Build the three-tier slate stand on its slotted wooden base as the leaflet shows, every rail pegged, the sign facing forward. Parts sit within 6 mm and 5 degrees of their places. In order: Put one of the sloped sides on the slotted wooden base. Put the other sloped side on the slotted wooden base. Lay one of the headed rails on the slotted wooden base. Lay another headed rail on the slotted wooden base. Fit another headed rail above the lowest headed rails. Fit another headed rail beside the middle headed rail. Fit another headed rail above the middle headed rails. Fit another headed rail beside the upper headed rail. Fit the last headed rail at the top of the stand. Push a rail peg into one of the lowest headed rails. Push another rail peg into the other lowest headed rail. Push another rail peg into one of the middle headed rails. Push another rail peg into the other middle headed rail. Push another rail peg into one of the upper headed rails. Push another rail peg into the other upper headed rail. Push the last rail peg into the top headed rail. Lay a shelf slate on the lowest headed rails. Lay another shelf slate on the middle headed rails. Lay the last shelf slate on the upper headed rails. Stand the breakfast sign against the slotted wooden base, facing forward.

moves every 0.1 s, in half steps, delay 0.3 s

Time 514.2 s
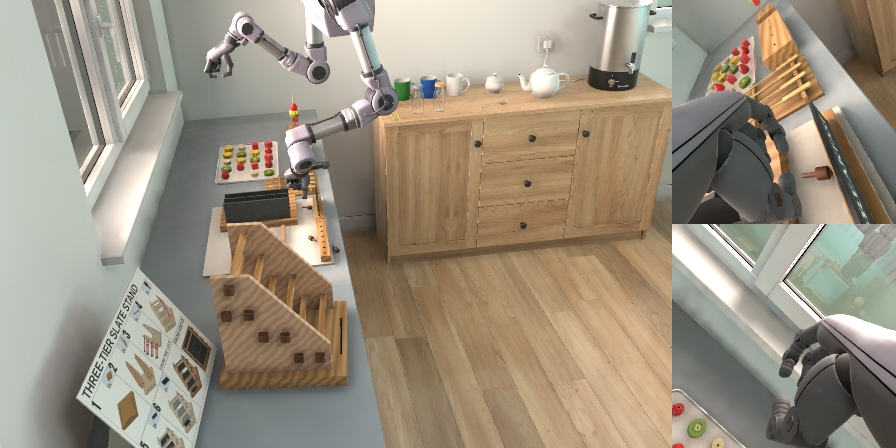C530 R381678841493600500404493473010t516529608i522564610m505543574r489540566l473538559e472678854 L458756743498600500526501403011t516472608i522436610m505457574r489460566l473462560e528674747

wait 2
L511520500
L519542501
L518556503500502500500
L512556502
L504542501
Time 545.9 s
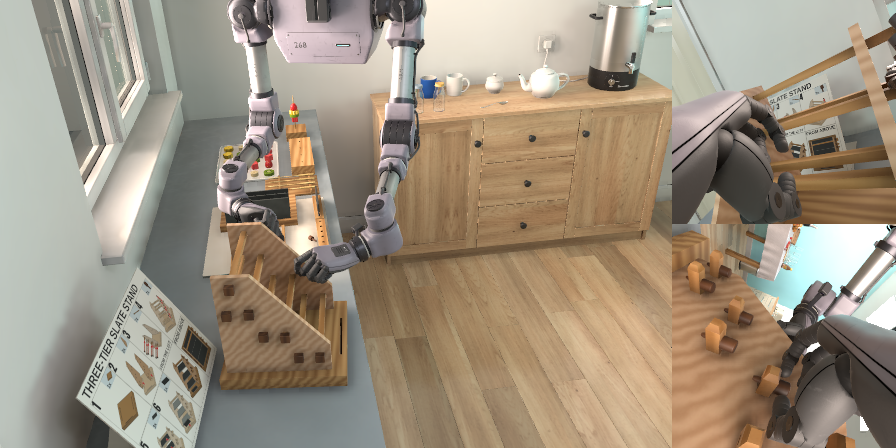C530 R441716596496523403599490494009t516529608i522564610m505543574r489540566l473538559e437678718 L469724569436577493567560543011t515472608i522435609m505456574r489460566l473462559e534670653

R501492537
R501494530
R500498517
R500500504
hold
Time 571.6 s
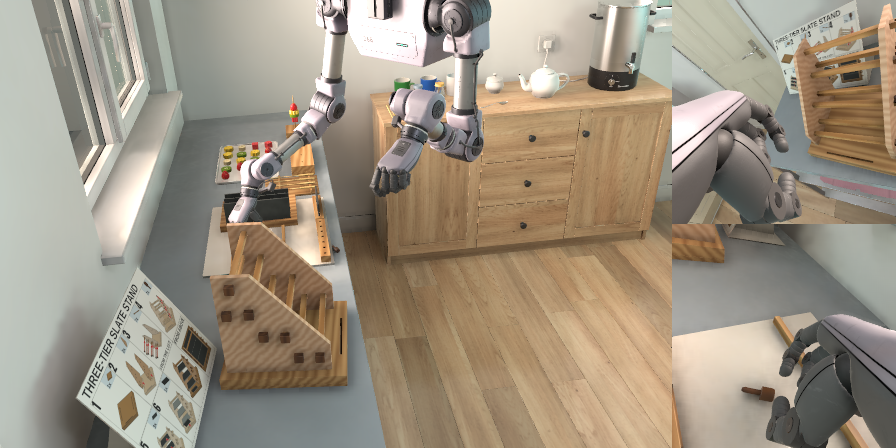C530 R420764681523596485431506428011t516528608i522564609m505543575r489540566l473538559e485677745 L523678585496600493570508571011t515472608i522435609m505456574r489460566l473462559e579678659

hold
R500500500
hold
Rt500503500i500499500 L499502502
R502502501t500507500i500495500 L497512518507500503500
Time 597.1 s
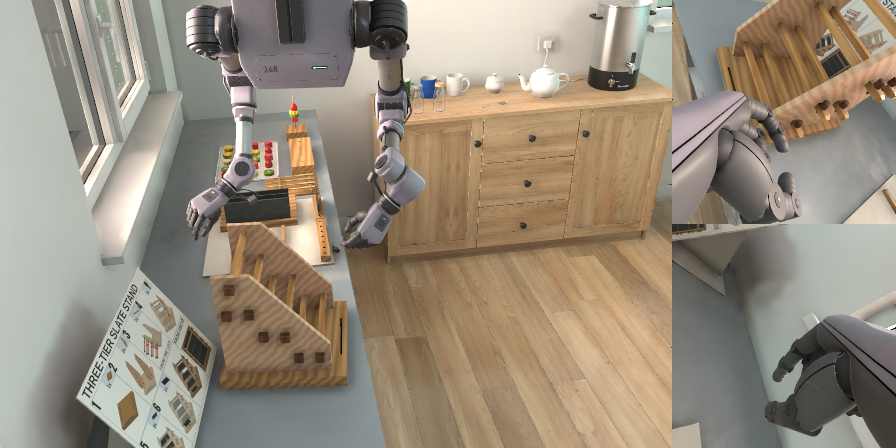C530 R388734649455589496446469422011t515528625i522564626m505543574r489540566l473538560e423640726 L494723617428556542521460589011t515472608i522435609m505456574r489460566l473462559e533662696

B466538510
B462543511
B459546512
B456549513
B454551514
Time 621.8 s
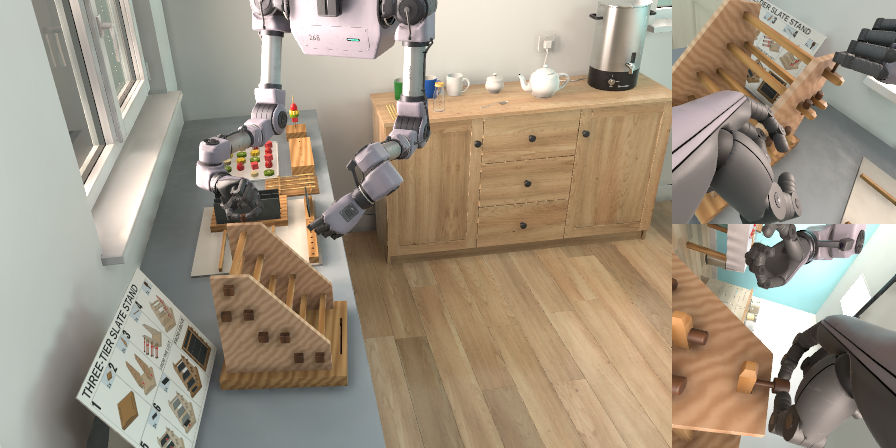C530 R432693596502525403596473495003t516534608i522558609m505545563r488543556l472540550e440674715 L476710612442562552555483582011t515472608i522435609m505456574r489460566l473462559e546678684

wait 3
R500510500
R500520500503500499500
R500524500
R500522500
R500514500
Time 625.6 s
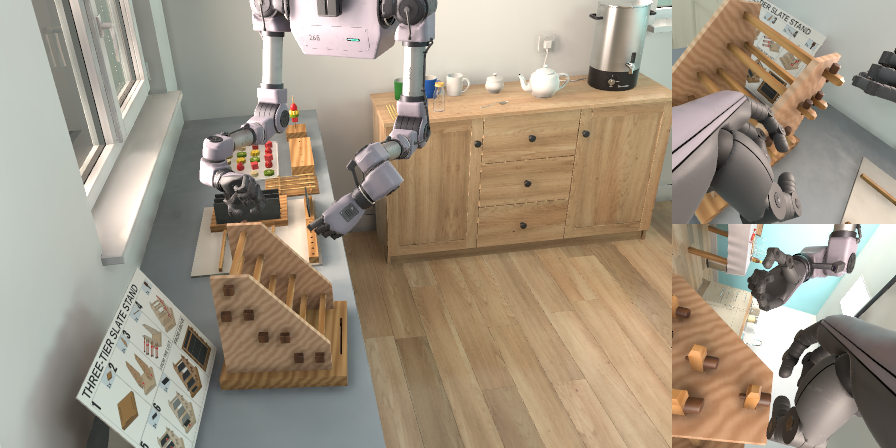C530 R432696607502526404596472494010t515529608i522563610m505544574r489540566l473538559e441677726 L476710612442562552555483582011t515472608i522435609m505456574r489460566l473462559e546678684

Lt500527516i503469515m500472544
Lt500532511i503468509m500448544
Lt500528503i502477501m500445527
Li501490498m500462507
Lm500483500
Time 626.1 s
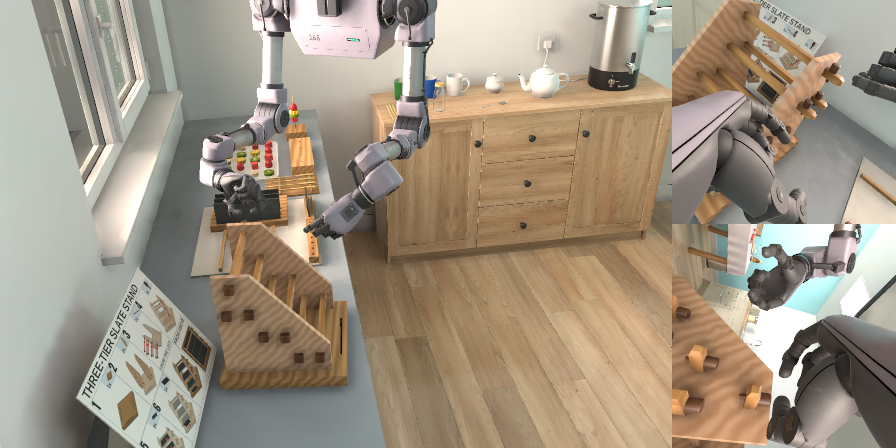C530 R432696607502526404596472494010t515529608i522563610m505544574r489540566l473538559e441677726 L476710612442562552555483582049t515491623i524411626m505443609r489460566l473462559e546678684

hold
hold
hold
R491490512505510493500 L513506501491508496500t500492501i499506501m500503500
R481482523511518487500 L525512503484516492500t500489501i499509501m500506500
R475480531515524482500 L535516505478520490500t500487501i499511501m500510500
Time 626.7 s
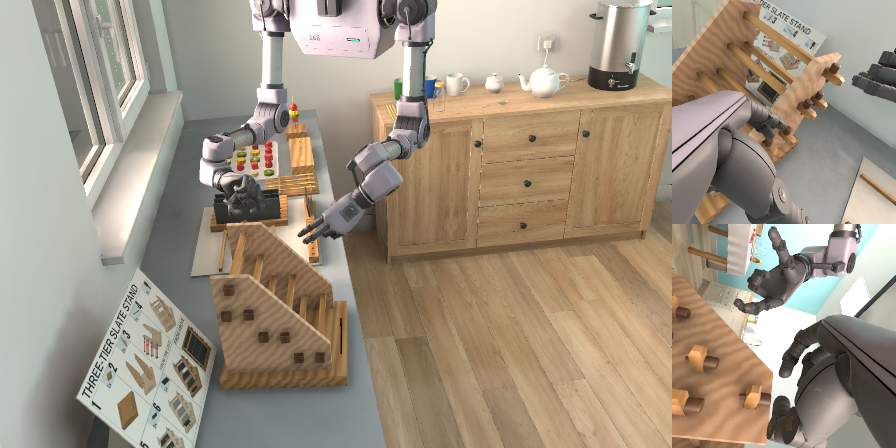C530 R432696607502526404596472494010t515529608i522563610m505544574r489540566l473538559e441677726 L476710612442562552555483582096t515512623i526395624m505394625r489460566l473462559e546678684

R473478530516526480500 L535516503476522489500t500488500i499510500m500511500
R475478531516526480500 L535516503475522488500t500489500i499511500m500511500
R475478533516528480500 L536516505475522488500t500489500i499511500m500511500
R475478531516528480500 L536518507476522489500t500489500i499511500m500511500
R475478533515528478500 L536518505475524488500t500488500i499511500m500511500
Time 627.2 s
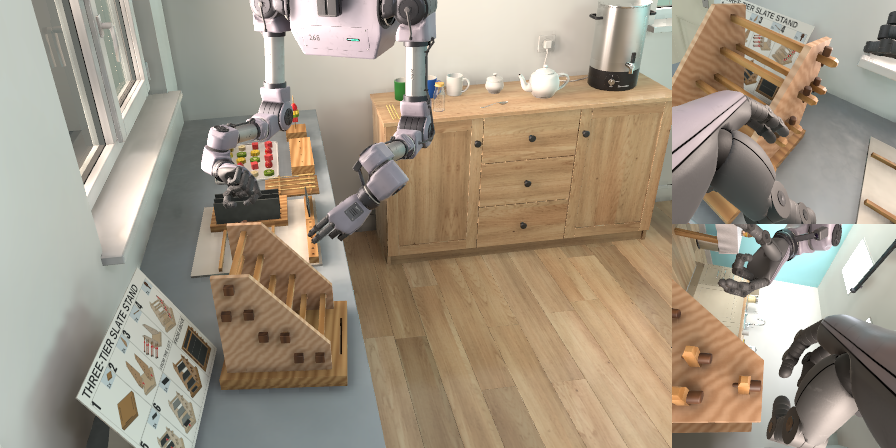C530 R427693613491536407590463476010t515529608i522563610m505544574r489540566l473538559e444678734 L483713613453573549565491576078t515498624i525407626m505404625r489460566l473462559e549678683

R475480531514526480500 L532514501478520490500t500489500i499511500m500511500
R475480533516528480500 L526512504482516491500t500491500i499511500m500511500
R476480534517528479500 L516508504490510494500t500491500i499511500m500511500
R478484535517528479500 Lt500491500i499506500m500511500
R476484534516528480500 Lt500493500i499506500m500505500
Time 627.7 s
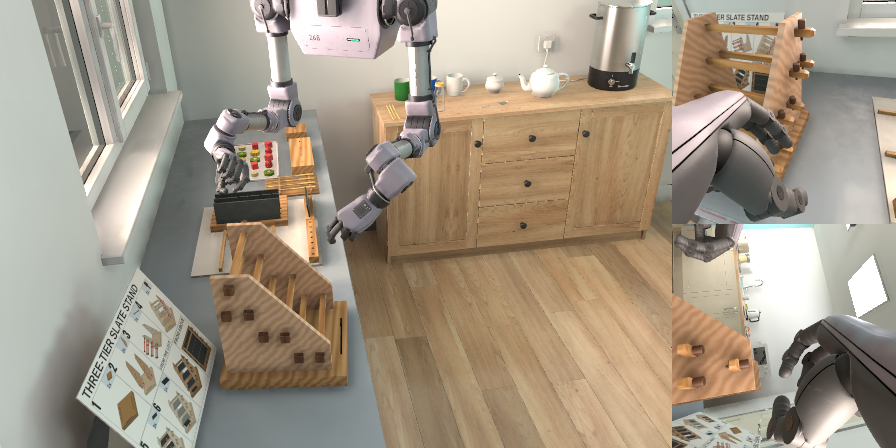C530 R419688622478552418573453450010t515529608i522563610m505544574r489540566l473538559e450678742 L493718613470587539578499562043t515481624i523424626m505421625r489460566l473462559e554678685

R477484532516528480500 Lt500497500m500505500
R478484535517528479500 Lt500501500m500501500
R478486535517528479500 Lt500496499i500504499m500504499r500500499l500500499
R478486535516526480500 Lt500499500i500501500m500502500r500499500l500500501
R478488535516526480500 Lt500497499i500502499m500502499l500501500
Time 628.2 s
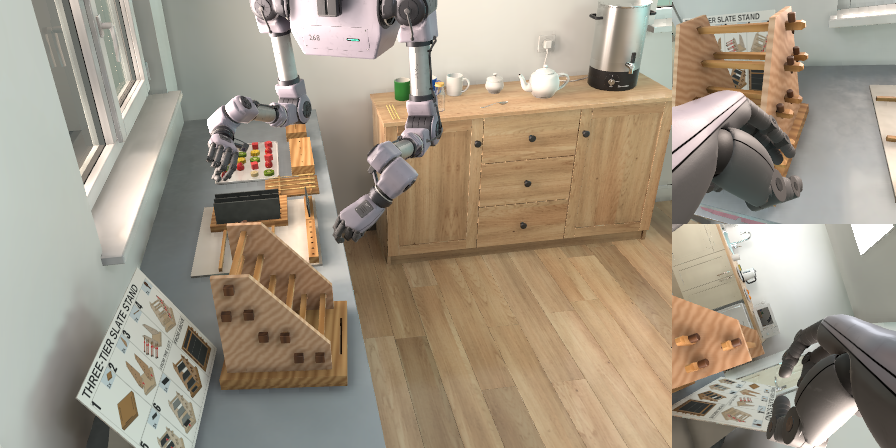C530 R413684630471567432551450430010t515529608i522563610m505544574r489540566l473538559e458678745 L495719614474590536581500559021t515470624i522436626m505434625r489460566l473462559e555678685

R479488537518528481500 Lt500501500i500499500m500501500r500500501l500500501
R482490536518528481500 Li500499500
R483490534516526480500 Lt500501501
R480492535517526479500
R479492537517526479500
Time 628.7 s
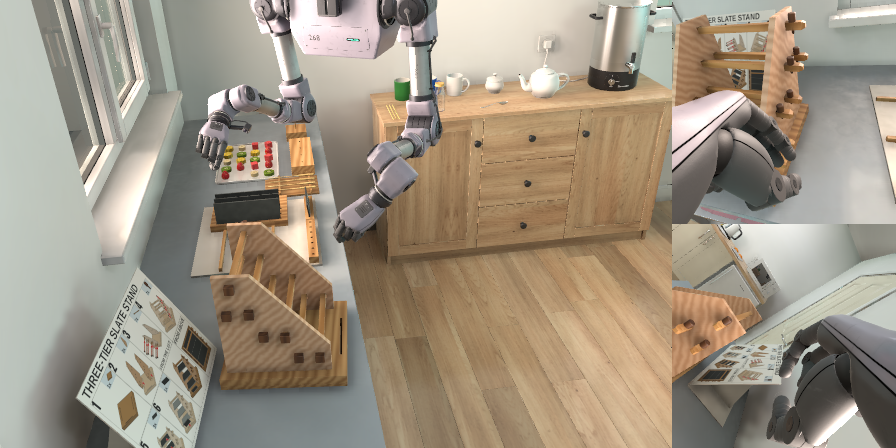C530 R407680642471583453519456412010t515529608i522563610m505544574r489540566l473538559e462677744 L495719614474590536581500559015t515468624i522439625m505438625r489459566l473463559e554678685

R481492538517526479500
R481492538518528481500
R481494538518526481500
R484496537517526479500 L501500498
R483496539516526480500
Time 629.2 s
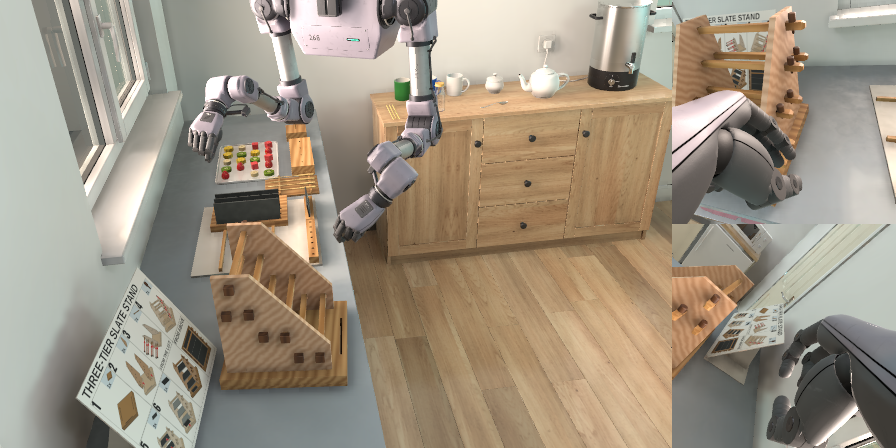C530 R402679652479594472489469405010t515529608i522563610m505544574r489540566l473538559e459678743 L495719614474590536581500559016t515469625i522438625m505438625r489460567l473462560e554678685

R486498535515524482500
R489500530514520486500
R494500517507512492500
hold
R500500500
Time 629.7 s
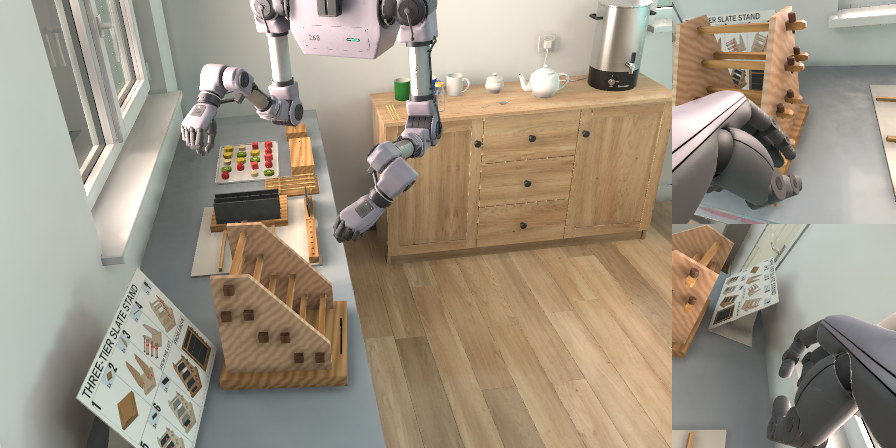C530 R398678663492599490462488408010t515529608i522563610m505544574r489540566l473538559e450678743 L495719614474590536581500559016t515469625i522438625m505438625r489460567l473462560e555678685

hold
hold
B499501497
B498502491
B497503484
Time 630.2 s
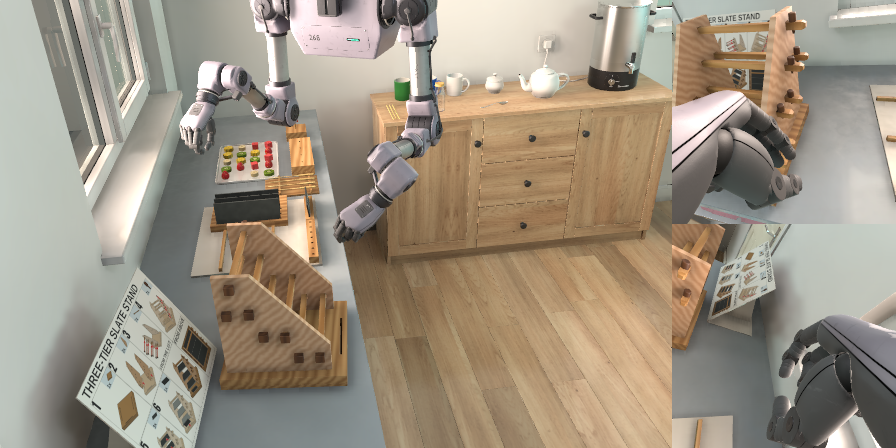C530 R397678665495600494457492410010t515529608i522563610m505544574r489540566l473538559e448678743 L495719614474590536581499559016t515469625i522438625m505438625r489460567l473462560e555678685

B495503478
B494504472
B492506465
B491507459
B490508453
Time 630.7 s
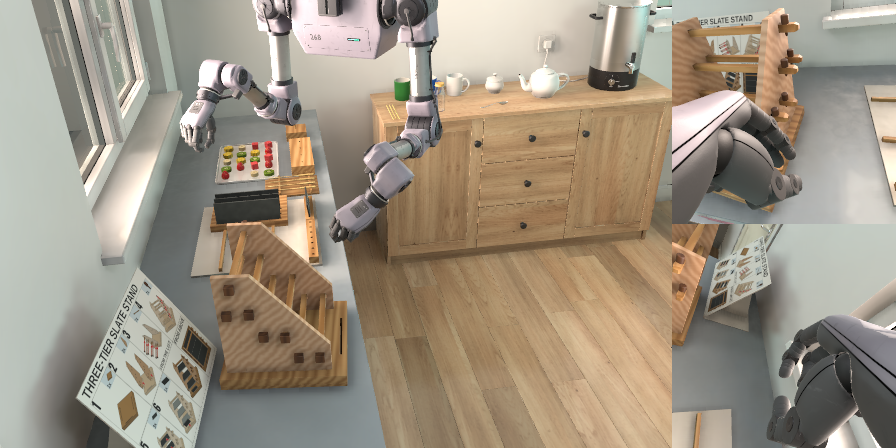C530 R396678670495600494454492412010t515529608i522563610m505544574r489540566l473538559e450678746 L492719615476590537583500555016t515469625i522438625m505438625r489460567l473462560e554678684

B490508448
L500500500 B489509443
B487510438
B486512433
B485512429
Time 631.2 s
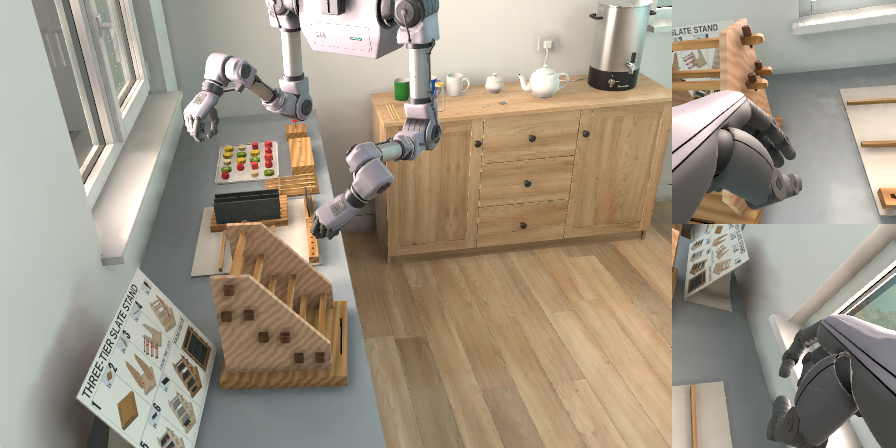C530 R394678690494600495440492420010t515529608i522563610m505544574r489540566l473538559e459678757 L480719620482590540591499542016t515469625i522438625m505438625r489460567l473462560e552678679

B485513426
B484513422
B484514420
B483514418
B483514416
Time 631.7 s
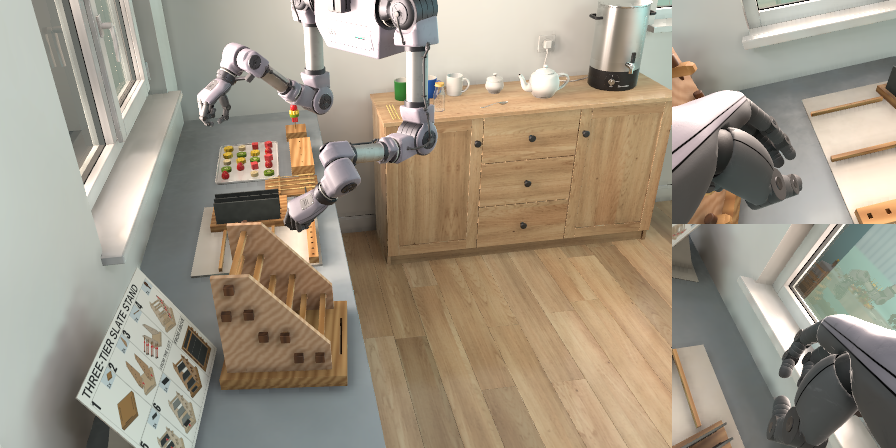C530 R398678722493600496422492438010t515529608i522563610m505544574r489540566l473538559e477678771 L463719633493590544598499518016t515469625i522438625m505438625r489460567l473462560e548678672

B483515413
B483515413
B482515413
R500500500501500498500 B482515413
B482515412
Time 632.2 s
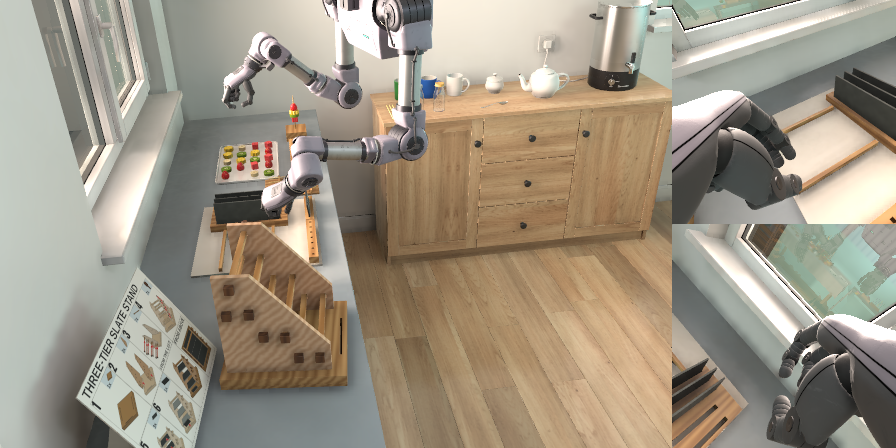C530 R410678755492600498408492461010t515529608i522563610m505544574r489540566l473538559e502678781 L449719651505590544600499490016t515469625i522438625m505438625r489460567l473462560e540678665

B483514416
B483514417
B484514420
B485513422
B485513424
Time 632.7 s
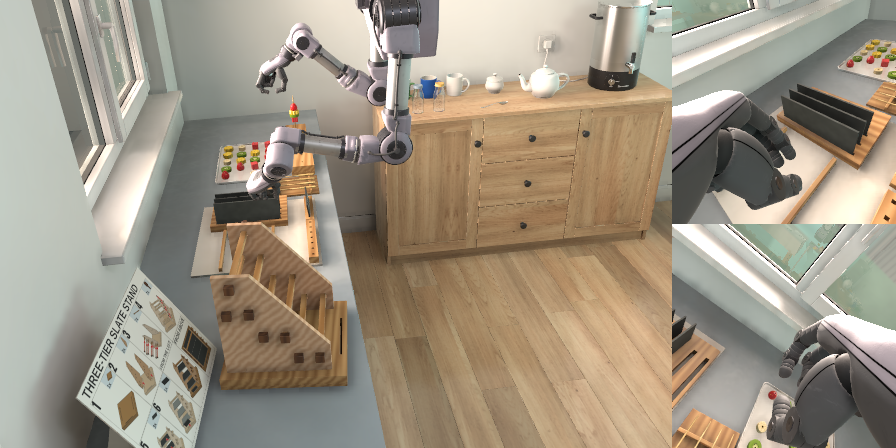C530 R436678787492600501401493492010t515529608i522563610m505544574r489540566l473538559e531678782 L440719676519590540591499459016t515469625i522438625m505438625r489460567l473462560e530678660

B485512428
B486511432
B487510436
B488510441
B489509447
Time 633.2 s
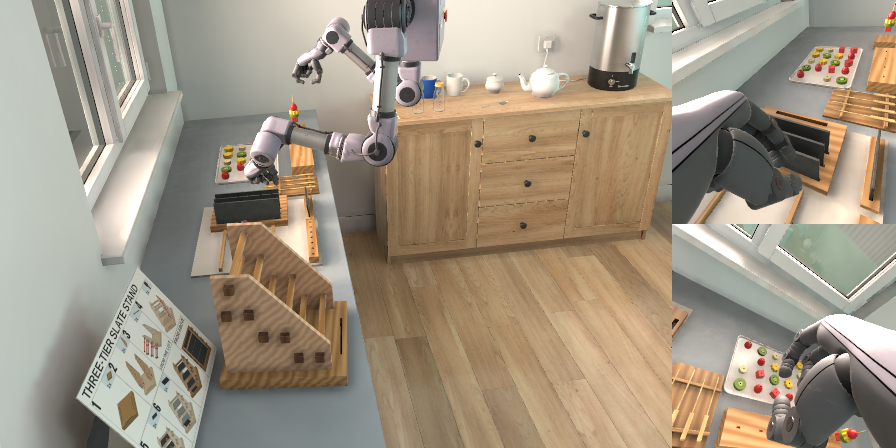C530 R469678809493600503403493523010t515529608i522563610m505544574r489540566l473538559e555678776 L438719703530590532574499433016t515469625i522438625m505438625r489460567l473462560e521678659

B490508452
B491507458
R500500500 B492506463
B494505471
B495504477
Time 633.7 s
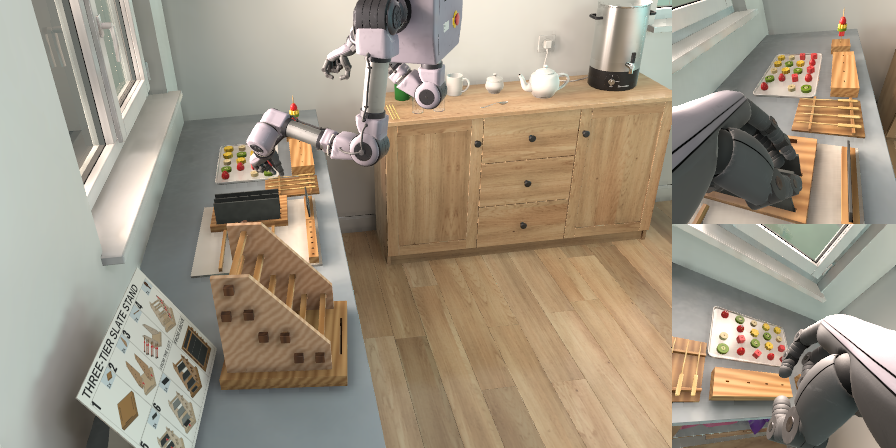C530 R492678817494600504409493542010t515529608i522563610m505544574r489540566l473538559e572678767 L442719718536590526560499420016t515469625i522438625m505438625r489460567l473462560e513678660

B497502484
B498501490
hold
hold
hold
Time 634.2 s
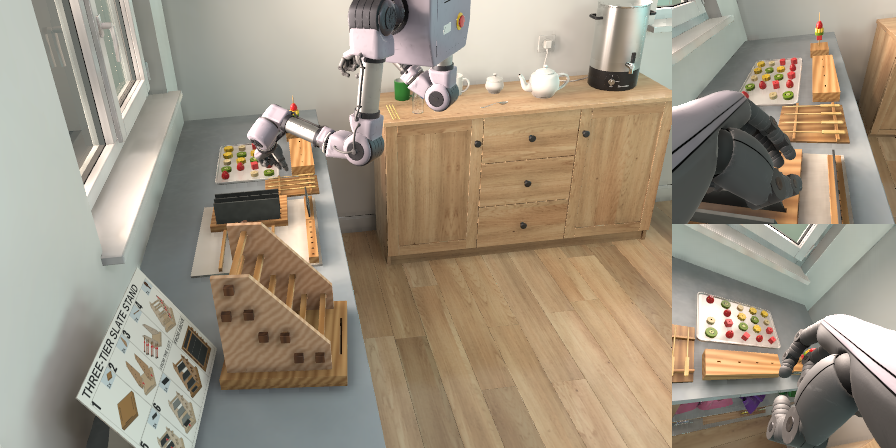C530 R507678819495600505415493552010t515529608i522563610m505544574r489540566l473538559e579678761 L445719728539590521550499413016t515469625i522438625m505438625r489460567l473462560e510678661

hold
hold
L479506505497508507500
L455512511495516518500
L436514516493522523500
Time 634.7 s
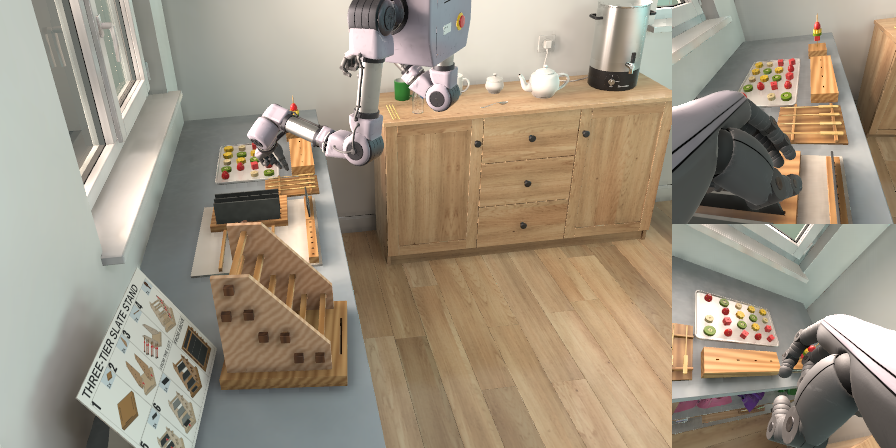C530 R508678819495600505415493553010t515529608i522563610m505544574r489540566l473538559e580678761 L446719728539590521549500413016t515469625i522438625m505438625r489460567l473462560e510678661

L432516517492524527500
L430518516491526529500
L430518516492526527500
L430518516492526527500
L430518516492526527500
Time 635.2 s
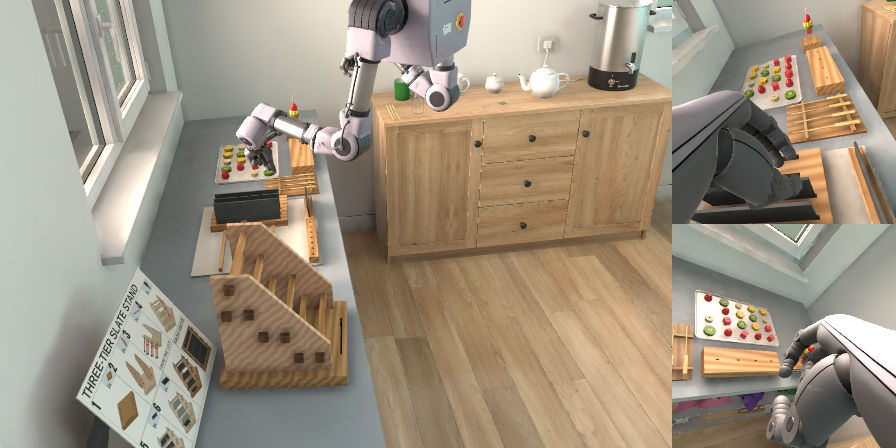C530 R508678819495600505416493553010t515529608i522563610m505544574r489540566l473538559e579678761 L433723731527595512536502407016t515469625i522438625m505438625r489460567l473462560e500676668

L441516514493522525500
L453514510494518521500
L475508503
L490502503
L500500500
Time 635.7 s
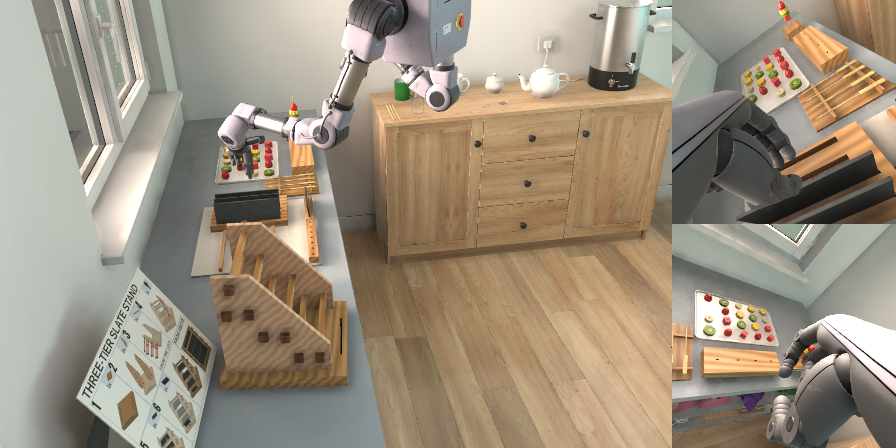C530 R508678819495600505416493553010t515529608i522563610m505544574r489540566l473538559e580678761 L414728735505600501512501401016t515469625i522438625m505438625r489460567l473462560e486671679

hold
L500504500
L500526500501500503500
L500548500
L502564501
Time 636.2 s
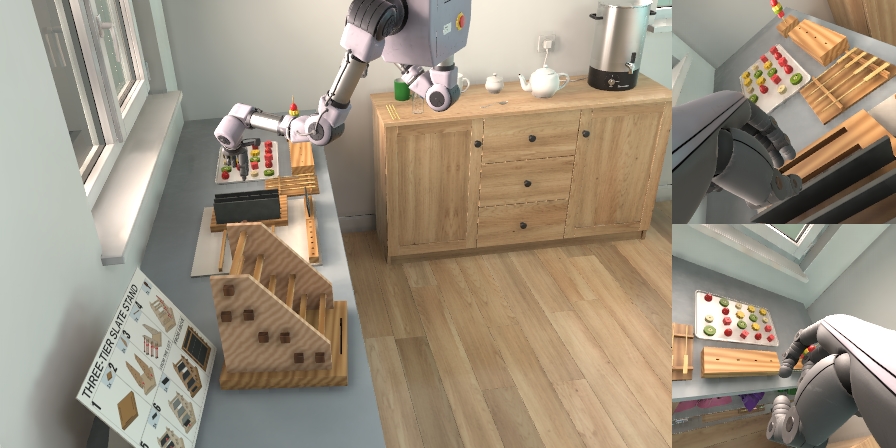C530 R508678819495600505416493553010t515529608i522563610m505544574r489540566l473538559e580678761 L411729735500600500508500400016t515469625i522438625m505438625r489460567l473462560e483669681

L500566500
L500554500
L500538500
L500520500
hold
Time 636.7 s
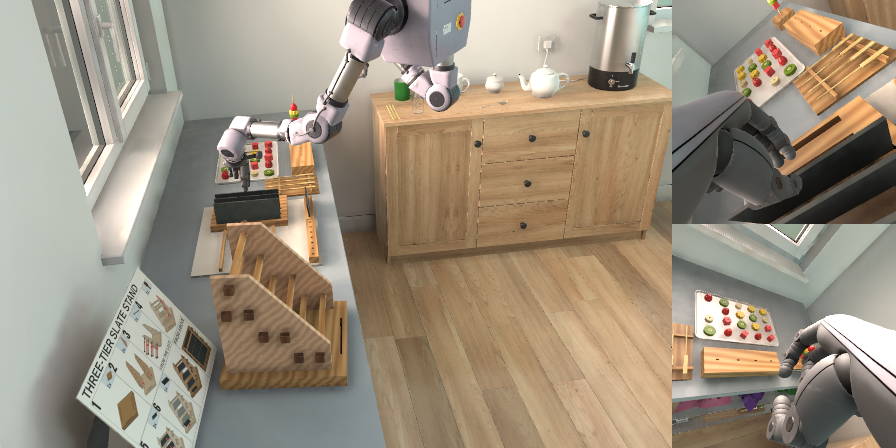C530 R508678819495600505416493553010t515529608i522563610m505544574r489540566l473538559e579678761 L411741735500600500508500400016t515469625i522438625m505438625r489460567l473462560e481668682

hold
hold
L500498500t500496500i500503500m500503500
Lt500494500i500505500m500504500
Lm500504500
Lt500495500i500505500m500504500
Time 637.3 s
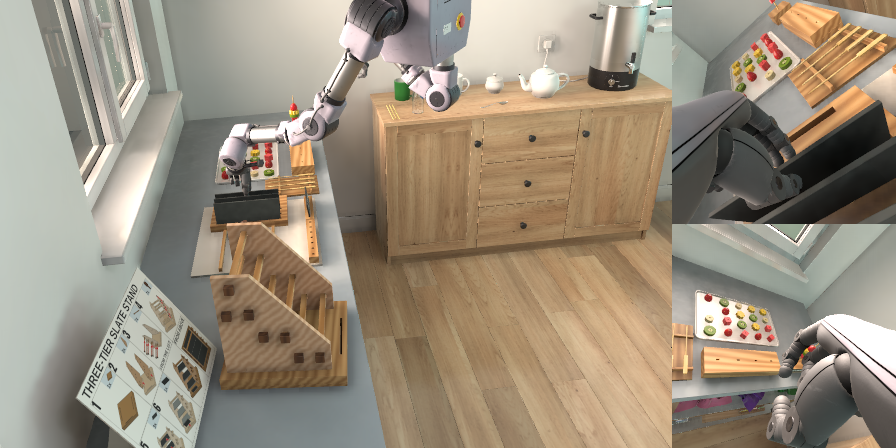C530 R508678819495600505416493553010t515529608i522563610m505544574r489540566l473538559e580678761 L411746735499600500508500400016t515469625i522438625m505438625r489460567l473462560e479667684

Lt500495500i500505500m500504500
Lt500495500i500505500m500504500
Lt500499499i500501499m500505500
Lt501490496i500505498m500503498r500500499l500500499
Lt503473488i499513494m500510494r500500497l500500498
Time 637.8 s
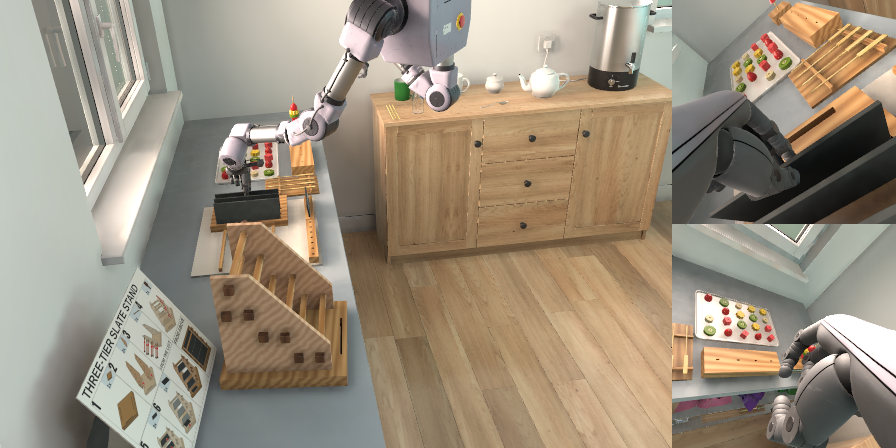C530 R508678819495600505416493553010t515529608i522563610m505544574r489540566l473538559e580678761 L411746735499600500508500400003t515462625i521444626m505444625r489460567l473462560e479667684

L500496500t506459478i498520491m500516490l500500497
L500482500t507457475i498523489m500519489r500500497
L497462501t507459475m500519488r500500497l500500498
L497436507r500500497l500500498
L497414514i498524488r500500497l500500498
